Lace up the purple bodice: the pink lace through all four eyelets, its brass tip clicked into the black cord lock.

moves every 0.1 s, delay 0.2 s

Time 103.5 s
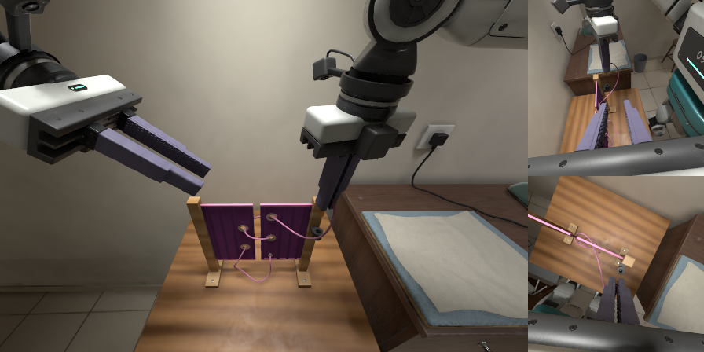C536 R529560310498600506598501518005e599499277 L477538302577564501501500400032e372521257 E500535

R502514505497510499500
R501509503499505500500
R500504501
R500501500
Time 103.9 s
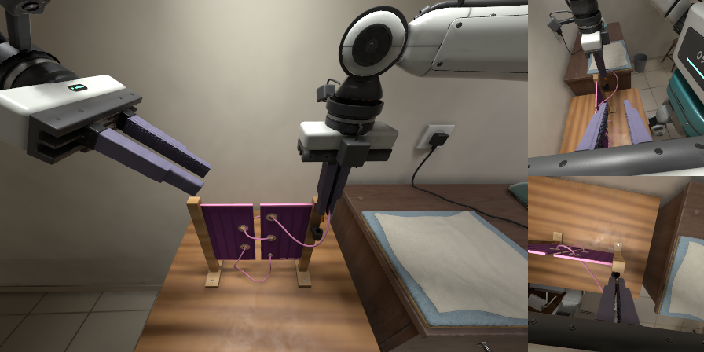C536 R530567313500600500600500501005e597501279 L477538302577564501501500400032e372521257 E500535

hold
hold
R500500499504500500500
R500502499508500500500
R500502499509500500500
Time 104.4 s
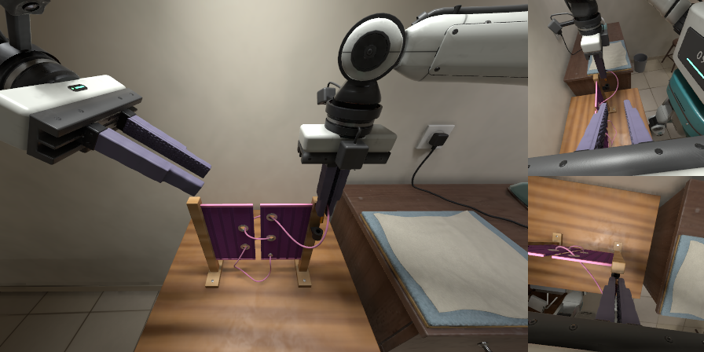C536 R530567313500600501600500500005e598501279 L477538302577564500501500400032e372521257 E500535

R500502499508499500500
R499501499505499500500 L500500500
R500500499502500500500
R500500500
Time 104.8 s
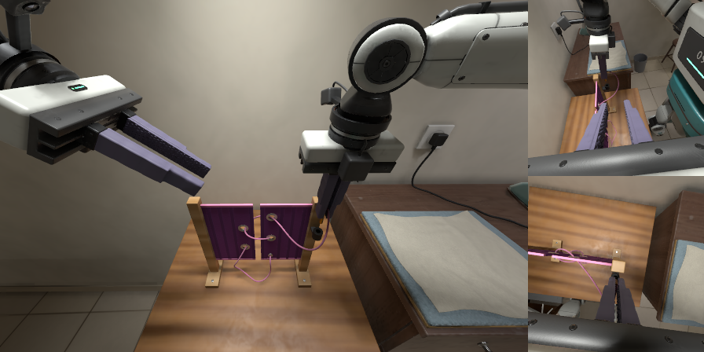C536 R530568313500599513600500501005e600500276 L477538302577564500501500400032e372521257 E500535

hold
R500501500
R500505500
R500510500
R500513500e501501501
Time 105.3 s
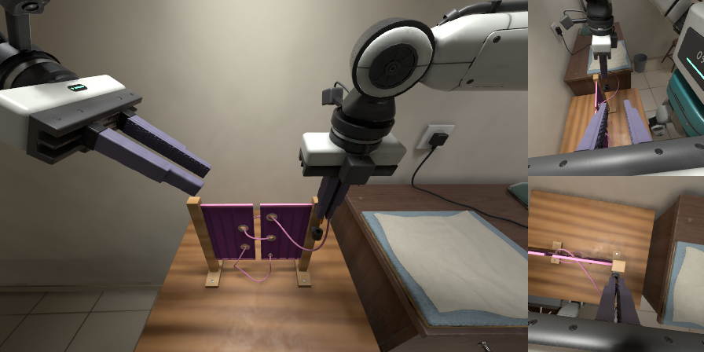C536 R530568313500599514600500501005e600500277 L477538302577564500501500400032e372521257 E500535

R500512500
R500509500
R500508500
R500506500
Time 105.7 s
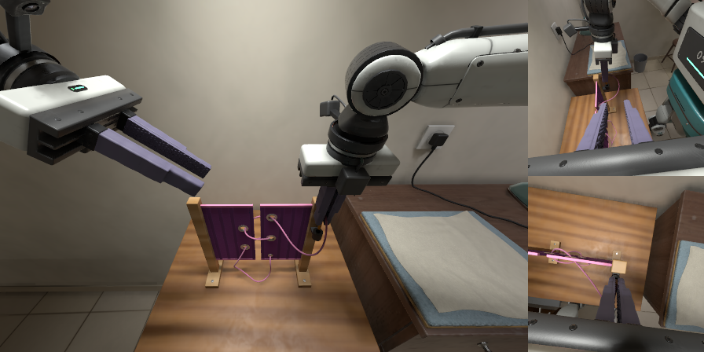C536 R530574313500599514600500501005e600502277 L477539302577564501501500400032e372521257 E500535

R500505500
hold
hold
hold
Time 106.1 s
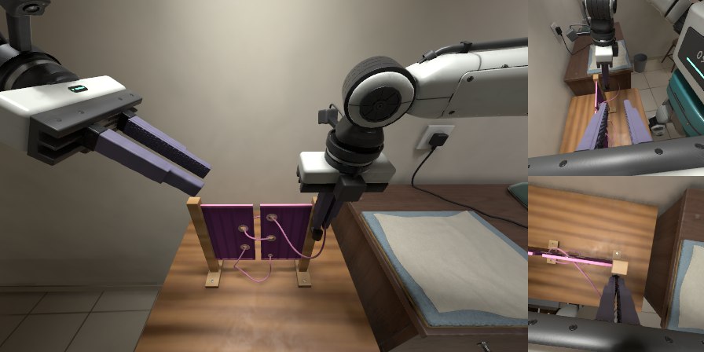C536 R530576312500599514600500501005e600503278 L477539302577564500501500400032e372521257 E500535

R500503500
R500506500
R500508500
R500508500
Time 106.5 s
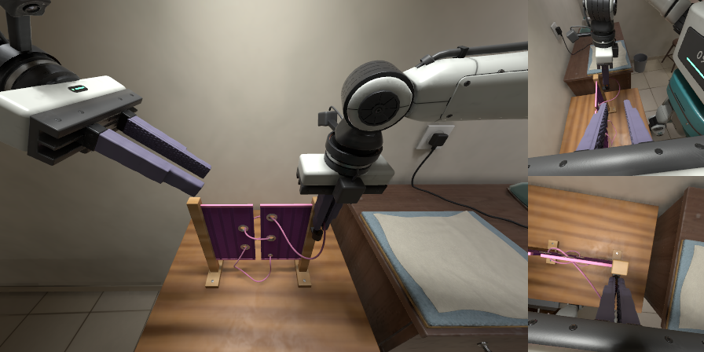C536 R530578313500599514600500501005e600503278 L477539302577564500501500400032e372521257 E500535

R500508500
R500511500
hold
R500511500
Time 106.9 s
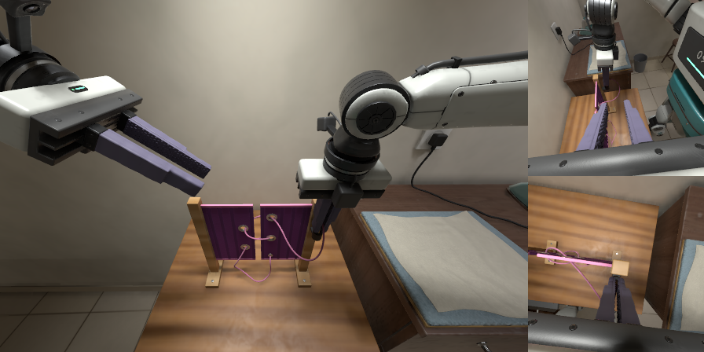C536 R530579313500599515600500501005e600504279 L477539302577564501501500400032e372522257 E500535

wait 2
R501507500
R500504500
R500501500
R500499500
hold
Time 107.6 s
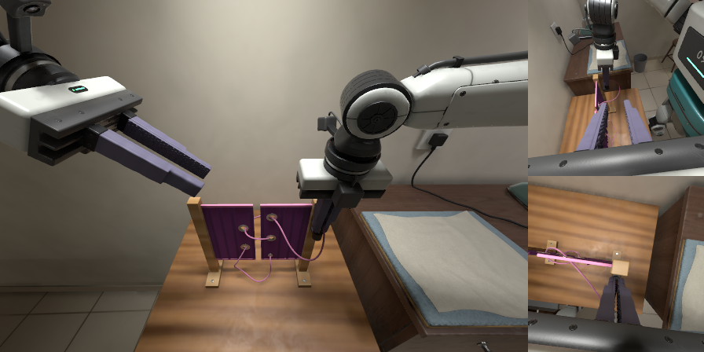C536 R530579313500599515600500501005e600504279 L477539302577564501501500400032e372521257 E500535

hold
R500499500500500500535
hold
hold
hold
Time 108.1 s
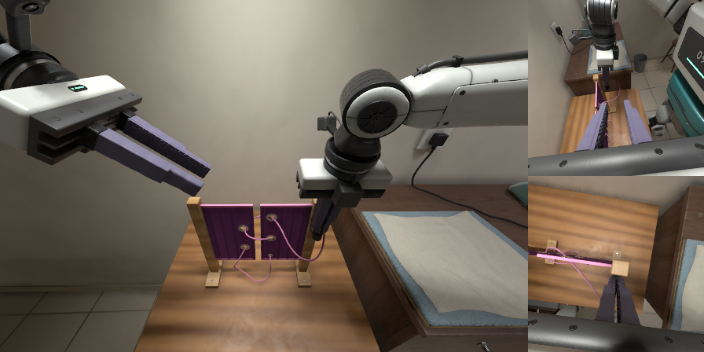C536 R530579313500599515600500501016e601504278 L477538302577564500501500400032e372521257 E500535

hold
hold
R500498500
R500494500
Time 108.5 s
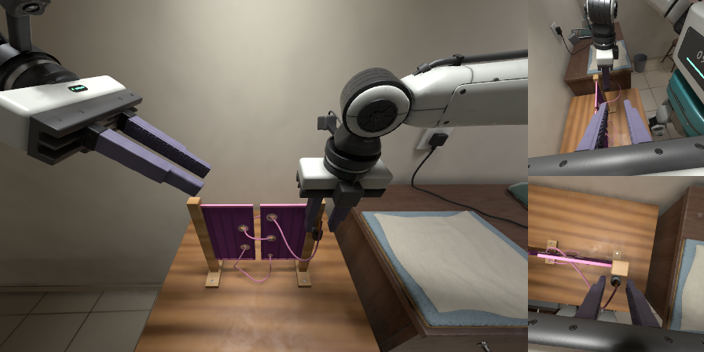C536 R530579313500599514600500501040e600504278 L477538302577564500501500400032e372521257 E500535

R501485498
R504475495e503490490
R507467491e506487485
R509462486e509487483
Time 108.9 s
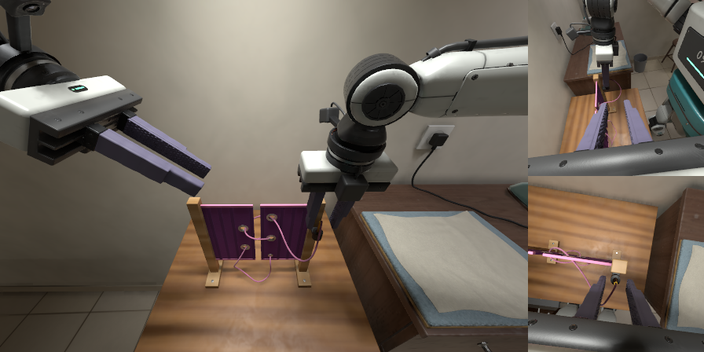C536 R531572312500599515600500501040e601501276 L477538302577564500501500400032e372521257 E500535

R510465485e508490484
R508475488e506493488
R505486493
R502494497
